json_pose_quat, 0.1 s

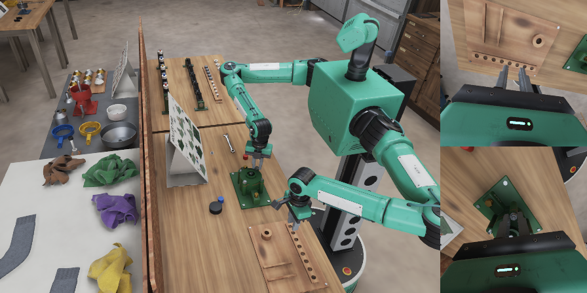R 411 -20 101, 0 0 -100, -89 45 0, 18. L 403 358 157, -1 0 -100, 5 -100 0, 24. Base. Camera 818 1016 1083, -17 -76 -62, -98 22 1
{"right": {"position": [0.411, -0.020, 0.101], "rotation": [0.001, 0.523, -0.852, 0.002], "gripper": 0.018}, "left": {"position": [0.403, 0.358, 0.157], "rotation": [0.001, 1.000, 0.026, -0.003], "gripper": 0.024}, "base": [0.000, 0.000, 0.000]}

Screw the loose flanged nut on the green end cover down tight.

{"right": {"position": [0.410, -0.020, 0.101], "rotation": [0.002, 0.523, -0.852, 0.002], "gripper": 0.000}, "left": {"position": [0.402, 0.358, 0.157]}}
